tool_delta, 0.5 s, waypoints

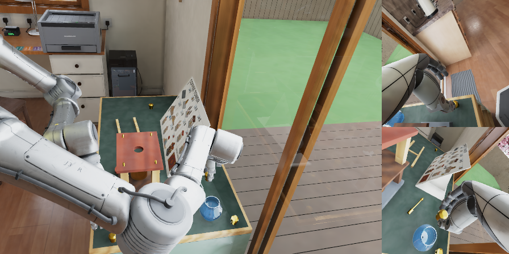R 121 671 703, 2 100 0, -2 0 100, 19, tips 15 31 134, 26 66 135, 6 65 136, -11 47 60. L -220 703 538, -2 100 0, -52 -1 86, 66, tips 12 -10 134, 26 -92 135, 7 -92 135, -11 -43 71. Base. Camera 866, 5 57 82, 100 -9 0

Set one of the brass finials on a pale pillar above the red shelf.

R615479402500502462485t501518495i498491497m499492496r500500500 L454501588502499446501t500500500m500500500r500500499 B500500500
